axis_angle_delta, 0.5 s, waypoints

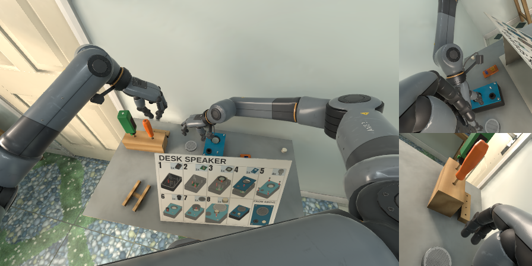R 563 -79 96, 1 1 -100, 61 79 1, 68, tips 17 4 123, 27 89 125, 6 89 124, -13 40 67. L 527 58 305, 0 0 -100, 3 100 0, 5, tips 17 -36 124, 24 -58 125, 6 -58 124, -13 -40 67. Base. Head -11 54. Camera 122 -14 733, 57 -12 -81, -20 -98 0

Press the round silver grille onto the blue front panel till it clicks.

right position: 0.4 2.0 -5.2; rotation: -0.15 -0.30 0.94 1.5; gripper: 6.9; thumb: 0.0 0.0 0.0; index: 0.0 0.1 0.0; middle: 0.0 0.1 0.0; ring: 0.0 0.0 0.0
left position: -1.5 11.1 0.9; rotation: -0.01 0.01 1.00 15.4; gripper: 0.5; thumb: 0.0 0.0 0.0; index: 0.0 0.0 0.0; middle: 0.0 0.0 0.0; ring: 0.0 0.0 0.0
base: 0.0 0.0 0.0
head: 0.1 -0.1
